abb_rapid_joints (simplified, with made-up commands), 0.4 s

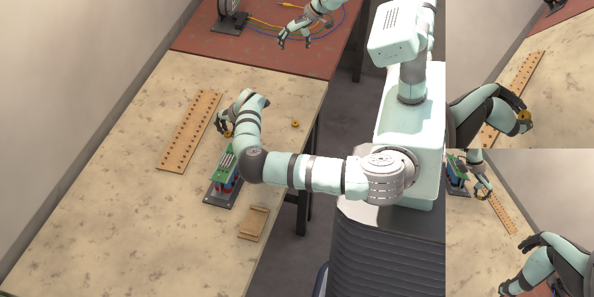R joints 33 122 -35 123 116 -38 21, 418 -391 194, 0 0 -100, 96 27 0, 67, tips 12 -1 104, 18 79 105, 3 79 105. L joints 88 22 -80 80 70 -73 87, 552 -84 58, 1 0 -100, -93 36 -1, 19, tips 13 -22 104, 18 -52 106, 3 -55 105. Torso joints 247. Base. Camera 71 1237 1422, 25 -65 -71, -95 -31 -5
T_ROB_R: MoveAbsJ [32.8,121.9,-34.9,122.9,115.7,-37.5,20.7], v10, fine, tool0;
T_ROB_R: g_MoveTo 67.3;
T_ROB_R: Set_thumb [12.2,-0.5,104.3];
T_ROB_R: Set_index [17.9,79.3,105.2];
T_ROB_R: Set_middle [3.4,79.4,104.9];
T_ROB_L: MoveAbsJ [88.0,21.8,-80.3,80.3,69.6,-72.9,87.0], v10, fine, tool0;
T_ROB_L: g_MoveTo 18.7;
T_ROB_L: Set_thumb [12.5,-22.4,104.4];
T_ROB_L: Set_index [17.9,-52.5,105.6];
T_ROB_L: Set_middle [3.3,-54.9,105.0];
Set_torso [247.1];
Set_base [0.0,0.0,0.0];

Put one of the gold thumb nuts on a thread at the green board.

T_ROB_R: MoveAbsJ [32.7,121.9,-34.8,123.0,115.6,-37.6,20.9], v10, fine, tool0;
T_ROB_R: g_MoveTo 67.4;
T_ROB_R: Set_thumb [12.3,0.0,104.5];
T_ROB_R: Set_middle [3.4,79.5,105.0];
T_ROB_L: MoveAbsJ [91.6,35.5,-76.3,95.5,78.8,-79.6,88.0], v300, fine, tool0;
T_ROB_L: g_MoveTo 3.5;
T_ROB_L: Set_thumb [13.5,-36.5,100.3];
T_ROB_L: Set_index [16.9,-42.5,102.6];
T_ROB_L: Set_middle [3.3,-50.9,103.0];
